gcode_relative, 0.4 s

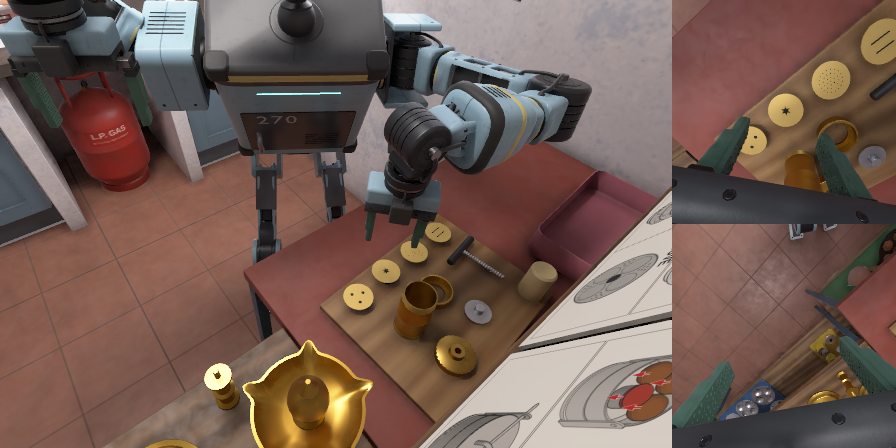R 411 -283 323, 0 0 -100, 0 100 0, 110. L 486 146 121, 0 -1 -100, 27 96 -1, 70. Base. Camera 911 -22 628, -67 11 -74, 11 99 5

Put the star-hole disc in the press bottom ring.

T2 G91 G1 X7.5 Y1.4 Z-48.2 A0.1 B0.0 C-0.2 S70.0
